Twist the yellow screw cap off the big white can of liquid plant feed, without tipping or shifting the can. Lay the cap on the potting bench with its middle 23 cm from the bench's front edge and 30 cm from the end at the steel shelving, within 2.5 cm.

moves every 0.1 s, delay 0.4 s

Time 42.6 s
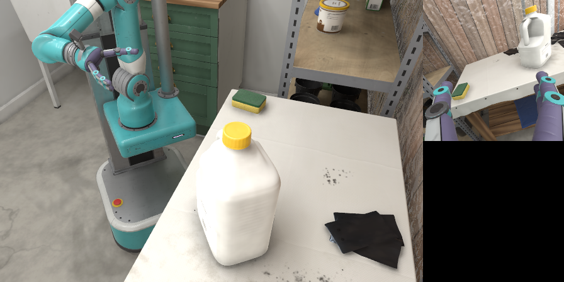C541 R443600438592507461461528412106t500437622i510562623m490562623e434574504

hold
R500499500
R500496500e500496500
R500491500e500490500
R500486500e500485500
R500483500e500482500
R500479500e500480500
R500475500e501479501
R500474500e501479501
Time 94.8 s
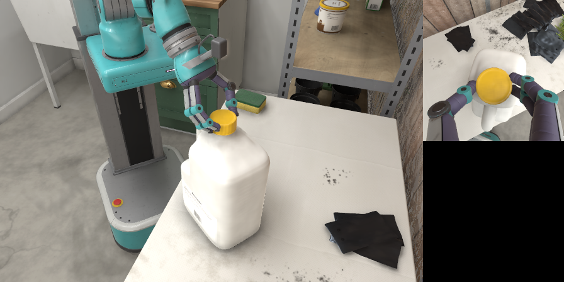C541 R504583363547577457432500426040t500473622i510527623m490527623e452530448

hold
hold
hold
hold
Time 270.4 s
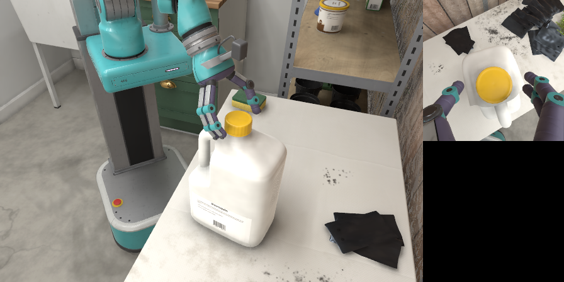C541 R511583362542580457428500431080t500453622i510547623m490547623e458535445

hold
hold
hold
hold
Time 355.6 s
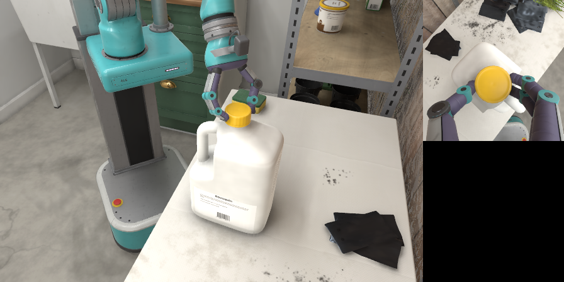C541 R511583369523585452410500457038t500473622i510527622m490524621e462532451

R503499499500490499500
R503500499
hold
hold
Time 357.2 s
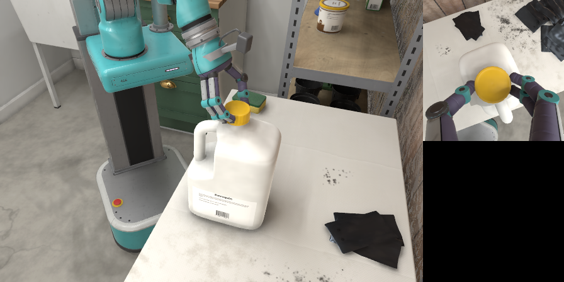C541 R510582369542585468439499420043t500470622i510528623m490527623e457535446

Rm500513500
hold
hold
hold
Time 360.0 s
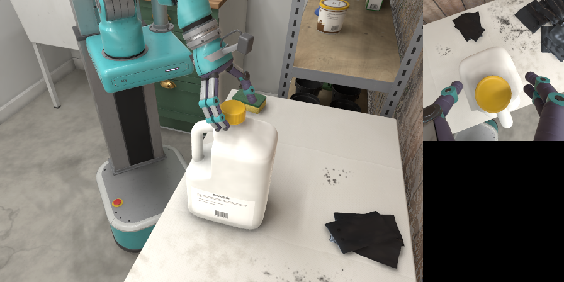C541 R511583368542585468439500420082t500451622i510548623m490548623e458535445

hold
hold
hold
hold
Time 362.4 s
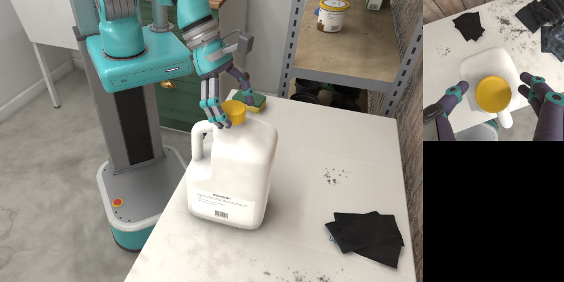C541 R511583368542585468439500420065t500461622i510541623m490540623e458535445

Rt500504500
Rt500507500i500494500m500493500
Rt500501500i500499500m500499500
Rt500501500
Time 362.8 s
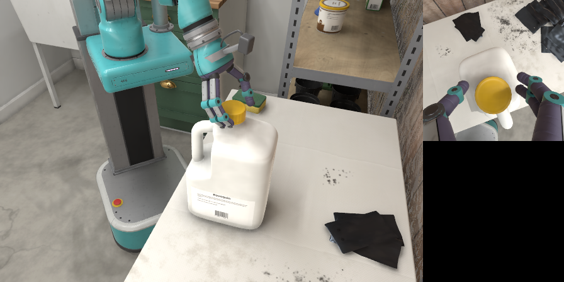C541 R511583368542585468439500420063t500459622i510537623m490536623e458536445

R499500501t500499500
R497500503500501500500
R495500504500503499500
R495501505499507498500
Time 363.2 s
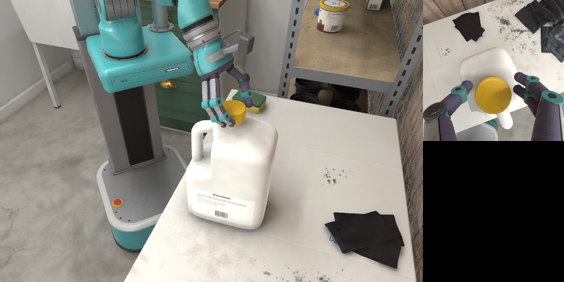C541 R511583368542585468439500420054t500465622i510534623m490533623e458536445

R495501505498514497500
R498501504495524496500
R500500503493531495500
R502500503493535496500
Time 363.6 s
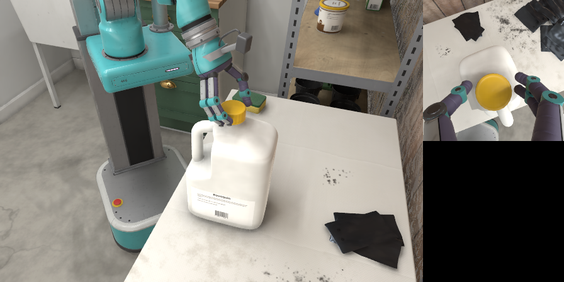C541 R510583369542585467438500422056t500464622i510535623m490535623e457533447

R503500503496536498500
R504500501498537499500
R503500499498537499500
R502500499499532500500
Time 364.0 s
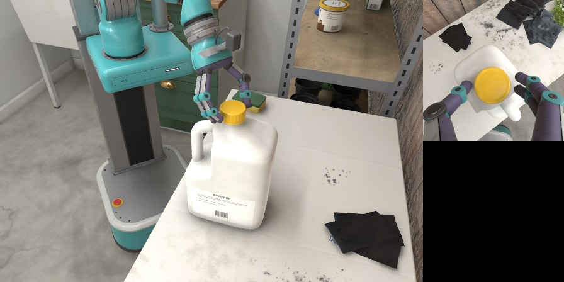C541 R509583370534580450417500444056t500464622i510535623m490535623e457526454

R502499499499526500500
R501500500500518500500
R501500500500511500500
R500500500500505501500
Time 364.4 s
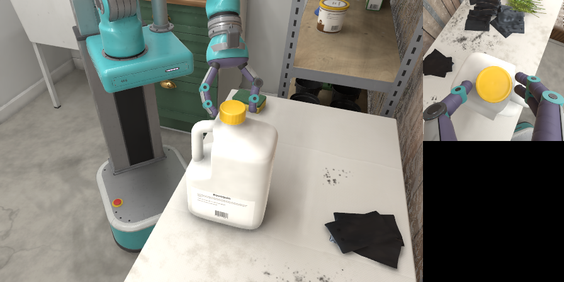C541 R509583371506577436400500492056t500464622i510535623m490535623e465528457

hold
hold
hold
hold
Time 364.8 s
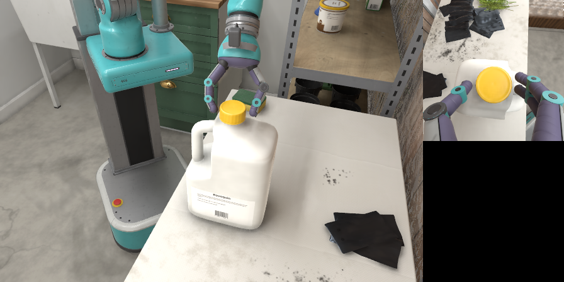C541 R510583370488577437402500519056t500464622i510535623m490535623e472536455

hold
hold
hold
hold
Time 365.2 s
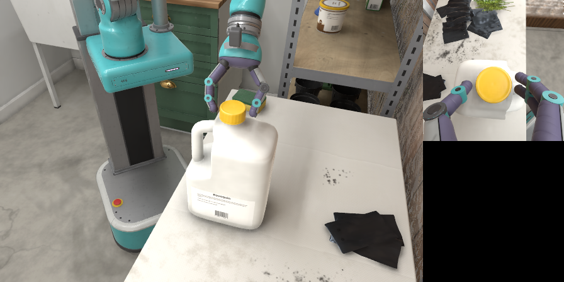C541 R510583370486577437402500521056t500464622i510535623m490535623e473537454

hold
hold
hold
hold
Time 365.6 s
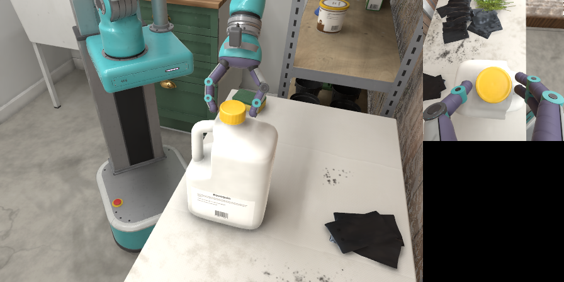C541 R510583370486577437402500521056t500464622i510535623m490535623e473537454

hold
hold
hold
hold
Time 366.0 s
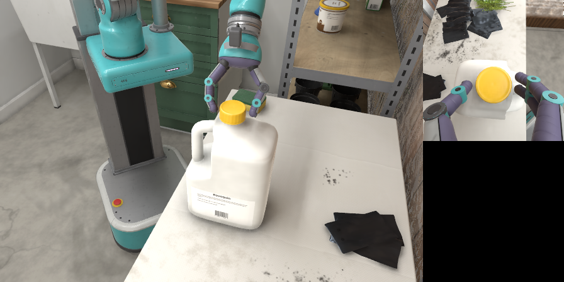C541 R510583370486577437402500521056t500464622i510535623m490535623e473537454

hold
hold
hold
hold
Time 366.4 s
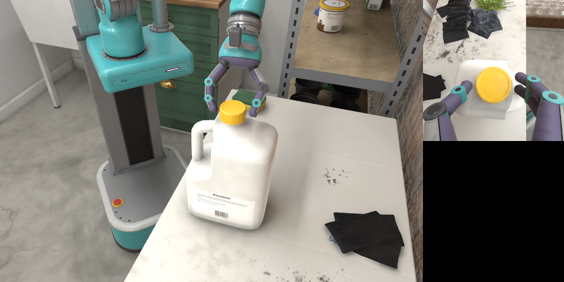C541 R510583370487577437402500521056t500464622i510535623m490535623e473537454

hold
hold
hold
hold
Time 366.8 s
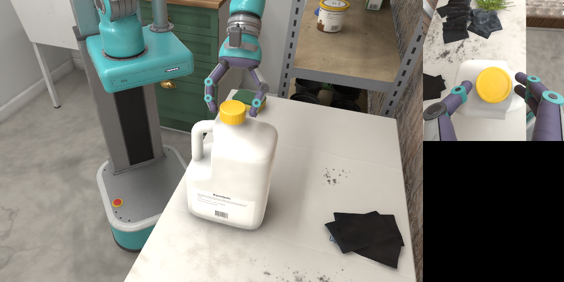C541 R510583370487577437402500521056t500464622i510535623m490535623e473537454

hold
Rt500504500i500496500m500496500
Rt500505500i500495500m500495500
R499500500t500505500
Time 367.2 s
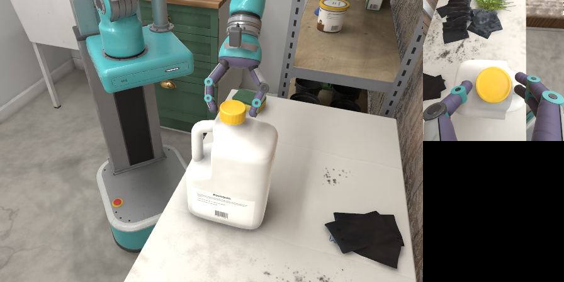C541 R510583370487577437402500521056t500464622i510535623m490535623e473537454

R499500500500499500500t500505500i500495500m500495500
R499500500500497500500t500505500i500495500m500495500
R500500500500495500500t500505500i500495500m500495500
R499500500500491500500t500499500i500495500m500495501
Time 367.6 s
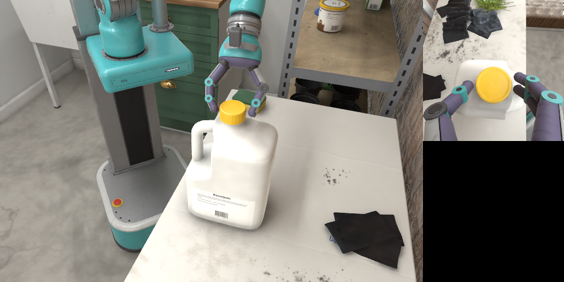C541 R510583370487577437402500521050t500467622i510532623m490532623e472537454

R499500500500486499500t500503499i500497499m500498500
R498500500500478500500t500508498i500494498m500495499
R498500500500472500500t500514497i500492498m500493498
R498500500500469500500i500491498m500492498
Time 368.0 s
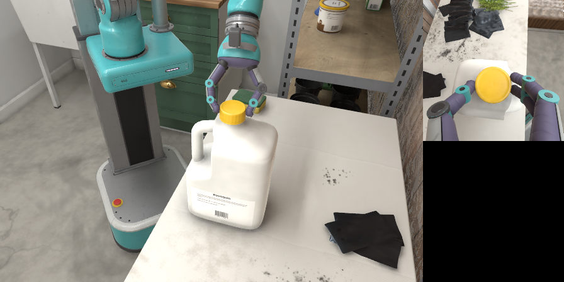C541 R510583370489577437401500517043t500470623i510528624m490528623e471535455

R497500500501469500500t500513497i500491498m500491498
R497500500501468500500i500490498
R497500499500468500500
R497500499500468500500
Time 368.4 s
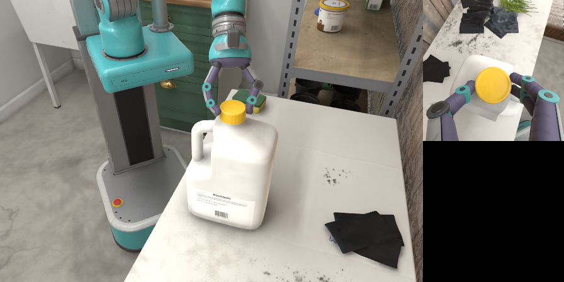C541 R509583370507577436401500488042t500471622i510527623m490527623e464528457

R497500499500468500500
R498500498501468499500
R498500498501468499500
R499500499500471499500
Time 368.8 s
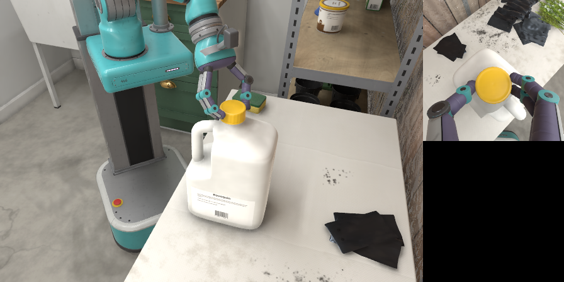C541 R509583370537577448419499442041t500471622i510527623m490527623e455524455

R499500499500476500500
R499500499500482500500
R499500499501487500500
hold
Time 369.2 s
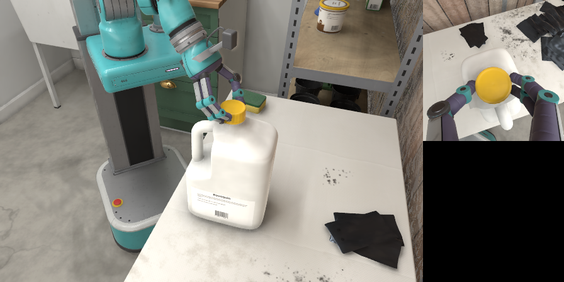C541 R509583370554577466447500415041t500471622i510527623m490527623e452529449

hold
hold
hold
hold
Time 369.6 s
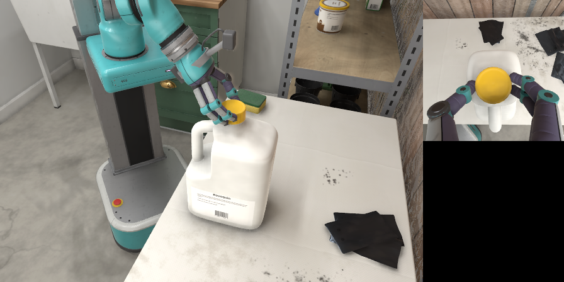C541 R509583370562577482472500404041t500471622i510527623m490527623e451536442

hold
hold
hold
hold
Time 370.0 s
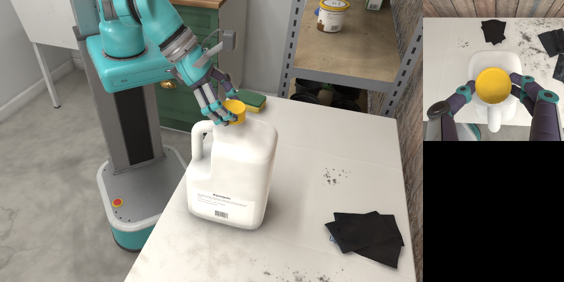C541 R509583370562577483474500404041t500471622i510527623m490527623e451537441

hold
hold
hold
hold
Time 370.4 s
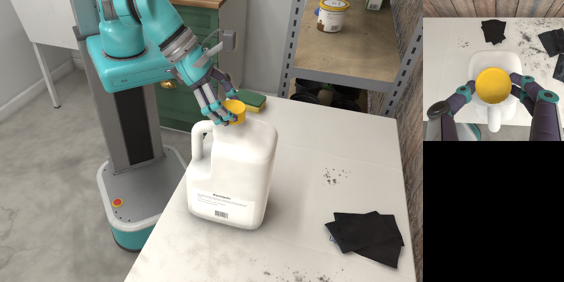C541 R509583370562577483474500404041t500471622i510527623m490527623e451537441

hold
hold
hold
hold
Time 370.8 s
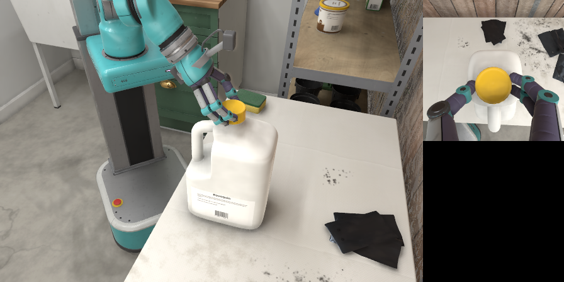C541 R509583370562577483473500404041t500471622i510527623m490527623e451537441

hold
hold
hold
hold
